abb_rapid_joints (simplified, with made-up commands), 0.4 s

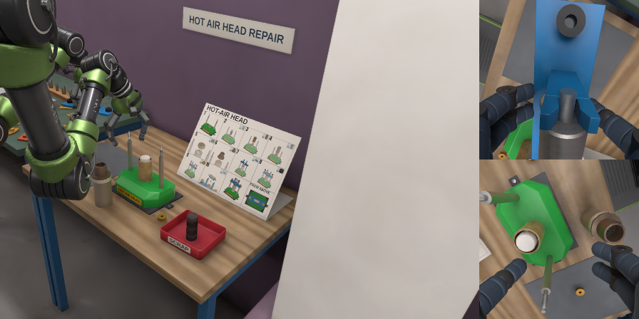R joints -39 13 113 -33 -100 -134, 473 25 217, -1 2 -100, -94 34 2, 67, tips 0 -43 145, 12 42 147, -12 42 146. L joints 4 6 127 -11 -93 -168, 501 273 242, 0 0 -100, 94 35 0, 47, tips 0 33 145, 12 -31 146, -12 -31 146. Torso joints 671. Base. Camera -155 -822 706, 73 50 -46, 60 -79 10
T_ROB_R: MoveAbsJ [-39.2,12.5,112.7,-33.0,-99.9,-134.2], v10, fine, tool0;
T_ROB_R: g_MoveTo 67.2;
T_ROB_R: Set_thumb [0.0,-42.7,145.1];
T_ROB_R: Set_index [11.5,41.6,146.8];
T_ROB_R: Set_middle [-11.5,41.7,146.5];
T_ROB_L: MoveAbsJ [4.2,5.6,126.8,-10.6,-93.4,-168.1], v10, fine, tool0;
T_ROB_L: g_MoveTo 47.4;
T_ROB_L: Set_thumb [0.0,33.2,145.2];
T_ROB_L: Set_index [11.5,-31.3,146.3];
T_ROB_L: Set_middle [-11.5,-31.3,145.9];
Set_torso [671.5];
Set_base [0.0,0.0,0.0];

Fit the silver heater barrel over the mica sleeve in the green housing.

T_ROB_R: MoveAbsJ [-49.3,6.4,120.9,-35.1,-102.7,-134.1], v200, fine, tool0;
T_ROB_R: g_MoveTo 67.8;
T_ROB_R: Set_thumb [0.0,-43.1,145.1];
T_ROB_R: Set_index [11.5,42.1,146.8];
T_ROB_R: Set_middle [-11.5,41.8,146.4];
T_ROB_L: MoveAbsJ [4.1,5.8,126.8,-10.6,-93.6,-168.2], v10, fine, tool0;
T_ROB_L: g_MoveTo 32.2;
T_ROB_L: Set_thumb [0.0,4.8,136.9];
T_ROB_L: Set_index [11.5,-8.1,140.0];
T_ROB_L: Set_middle [-11.5,-8.1,138.4];
Set_base [0.2,0.1,0.0];
